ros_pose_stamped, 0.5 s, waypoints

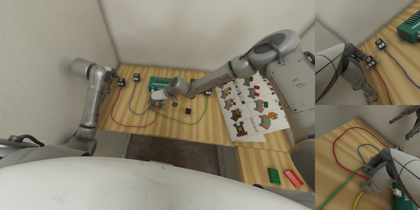R 508 83 16, 0 0 -100, 1 100 0, 29, tips 15 28 134, 26 73 136, 7 73 135, -11 43 72. L 558 353 121, 0 0 -100, -100 0 0, 104, tips 9 10 133, 25 -112 135, 6 -113 135, -11 -113 131. Camera 124 13 664, 52 9 -85, 17 -99 0
right_pose: {position: {x: 0.5076, y: 0.0834, z: 0.0160}, orientation: {x: -0.006, y: -1.000, z: 0.001, w: 0.001}}
right_gripper: {position: 0.0292}
right_thumb: {thumb_x: 0.0148, thumb_y: 0.0278, thumb_z: 0.1340}
right_index: {index_x: 0.0258, index_y: 0.0729, index_z: 0.1356}
right_middle: {middle_x: 0.0072, middle_y: 0.0735, middle_z: 0.1354}
right_ring: {ring_x: -0.0108, ring_y: 0.0432, ring_z: 0.0716}
left_pose: {position: {x: 0.5584, y: 0.3532, z: 0.1212}, orientation: {x: 0.707, y: -0.707, z: 0.000, w: 0.001}}
left_gripper: {position: 0.1037}
left_thumb: {thumb_x: 0.0088, thumb_y: 0.0099, thumb_z: 0.1331}
left_index: {index_x: 0.0249, index_y: -0.1125, index_z: 0.1348}
left_middle: {middle_x: 0.0064, middle_y: -0.1125, middle_z: 0.1353}
left_ring: {ring_x: -0.0114, ring_y: -0.1131, ring_z: 0.1313}

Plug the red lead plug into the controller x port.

right_pose: {position: {x: 0.5311, y: 0.0853, z: 0.0148}, orientation: {x: 0.101, y: -0.995, z: 0.000, w: 0.002}}
right_thumb: {thumb_x: 0.0148, thumb_y: 0.0286, thumb_z: 0.1347}
right_index: {index_x: 0.0258, index_y: 0.0733, index_z: 0.1357}
right_middle: {middle_x: 0.0070, middle_y: 0.0727, middle_z: 0.1347}
right_ring: {ring_x: -0.0108, ring_y: 0.0439, ring_z: 0.0714}
left_pose: {position: {x: 0.5580, y: 0.3533, z: 0.1212}, orientation: {x: 0.707, y: -0.707, z: -0.001, w: 0.001}}
